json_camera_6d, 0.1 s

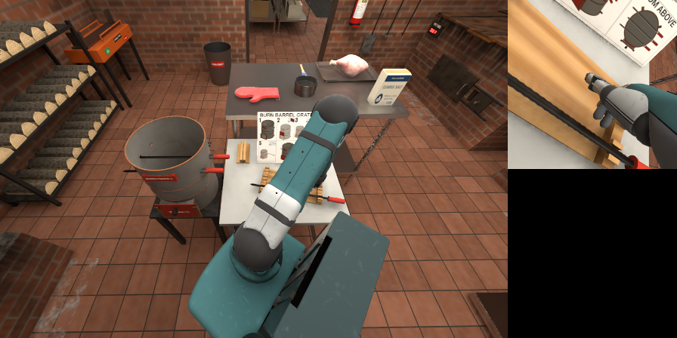R 273 131 970, -1 83 56, 37 -51 77, 0, tips 65 96 80, 23 80 105, 5 84 111. Base. Head -53 52. Camera 1630, 0 -61 -79
{"arm": {"position": [0.273, 0.131, 0.970], "rotation": [-0.929, -0.217, 0.299, 0.369, -0.514, 0.774], "gripper": 0.000, "thumb": [0.065, 0.096, 0.080], "index": [0.023, 0.080, 0.105], "middle": [0.005, 0.084, 0.111]}, "base": [0.000, 0.000, 0.000], "head": [-0.918, 0.916]}

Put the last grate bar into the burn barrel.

{"arm": {"position": [0.272, 0.144, 0.983], "rotation": [-0.929, -0.223, 0.297, 0.371, -0.512, 0.775], "gripper": 0.000, "thumb": [0.064, 0.095, 0.080], "index": [0.023, 0.080, 0.105], "middle": [0.005, 0.084, 0.111]}, "base": [0.000, 0.000, 0.000], "head": [-0.918, 0.917]}
